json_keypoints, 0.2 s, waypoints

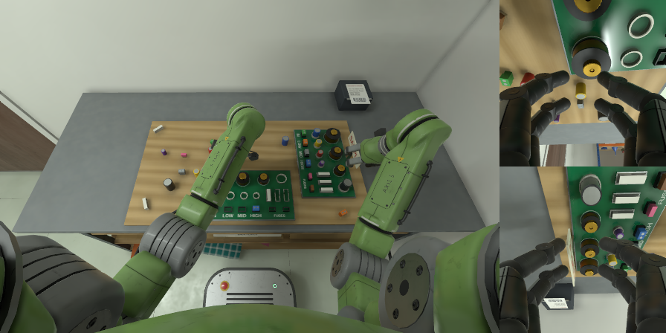R 468 -340 145, 34 0 -94, -1 100 0, 37, tips 18 -27 146, 18 26 146, -18 26 147, -18 -26 147. L 470 106 92, 4 39 -92, -99 12 1, 31, tips 18 24 146, 18 -23 146, -18 -23 146, -18 23 146. Base. Head 0 60. Camera 99 -1 742, 50 0 -87, 0 -100 0
{"right": {"points": [427.0, -340.7, 257.6, 468.2, -368.8, 144.7, 467.8, -311.6, 144.8], "thumb": [18.5, -26.8, 146.5], "index": [18.4, 26.4, 146.4], "middle": [-18.4, 26.3, 146.9], "ring": [-18.4, -26.4, 146.5]}, "left": {"points": [465.2, 60.1, 202.2, 444.8, 109.6, 91.8, 494.9, 103.4, 91.3], "thumb": [18.5, 23.5, 146.2], "index": [18.4, -23.0, 146.1], "middle": [-18.4, -22.7, 146.2], "ring": [-18.4, 22.7, 146.4]}, "base": [0.0, 0.0, 0.000], "head": [0.002, 1.049]}

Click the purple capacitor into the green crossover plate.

{"right": {"points": [426.9, -340.1, 257.5, 468.1, -368.6, 144.8, 467.8, -311.5, 144.7], "index": [18.4, 26.0, 146.4], "middle": [-18.4, 26.1, 146.9], "ring": [-18.4, -26.0, 146.7]}, "left": {"points": [512.7, 162.8, 199.5, 492.5, 213.3, 89.4, 543.9, 206.5, 89.1], "thumb": [18.5, 23.5, 146.3], "index": [18.4, -24.2, 146.2], "middle": [-18.4, -24.0, 146.4], "ring": [-18.4, 23.8, 146.5]}, "base": [-0.5, -0.5, 0.000]}
